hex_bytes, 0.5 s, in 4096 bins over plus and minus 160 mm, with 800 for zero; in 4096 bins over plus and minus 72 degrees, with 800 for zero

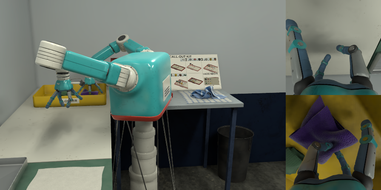R -376 533 2018, -1 99 14, 11 14 -98, 7, tips 0 -12 121, 83 0 118, 0 9 120, -88 0 115. L -374 412 1342, 0 100 0, 76 0 -65, 25, tips 0 19 123, 95 0 110, 0 -19 123, -96 0 109. Base. Camera 573, 0 26 97, 100 0 0

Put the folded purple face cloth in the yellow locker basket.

7FF85E7E3800800800B8C80077081B8438007C38008B782A7CA8007C6800800800800800800CD9800800800800800800800800800800800800800800800
